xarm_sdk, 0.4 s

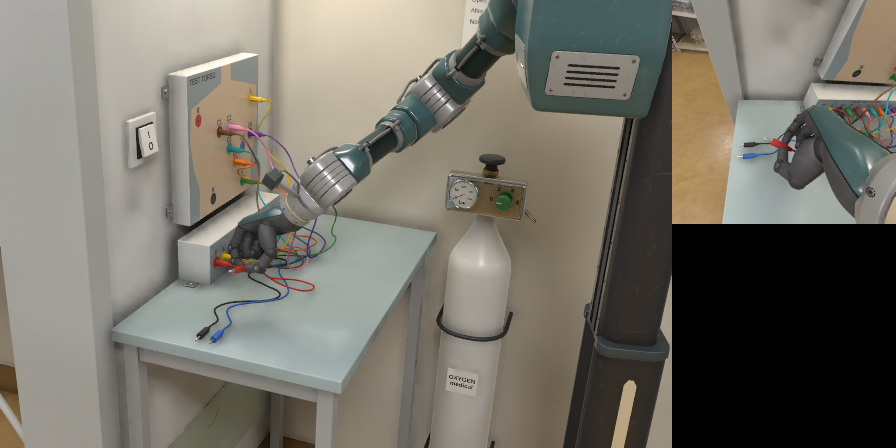R 513 -95 102, 24 35 -91, 79 -61 -3, 0, tips 18 35 106, 19 55 108, 7 45 62, -10 43 56, -22 42 51. Base. Camera 222 1074 656, 11 -93 -36, -99 -13 4
arm.set_servo_cartesian([513.0, -95.2, 102.3, -178.3, -24.9, 51.5])
arm.set_gripper_position(2)
arm.move_thumb(17.7, 34.8, 105.9)
arm.move_index(18.6, 55.3, 107.8)
arm.move_middle(6.6, 44.9, 62.5)
arm.move_ring(-9.9, 42.8, 55.9)
arm.move_little(-21.7, 42.0, 50.9)
base.move(0.0, 0.0, 0.0)

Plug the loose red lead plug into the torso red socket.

arm.set_servo_cartesian([514.0, -139.3, 128.6, -176.6, -26.6, 33.5])
arm.set_gripper_position(0)
arm.move_thumb(19.5, 45.8, 100.9)
arm.move_index(21.6, 44.4, 100.9)
arm.move_middle(6.7, 44.6, 62.9)
arm.move_ring(-10.0, 43.0, 55.8)
arm.move_little(-21.3, 42.0, 50.9)
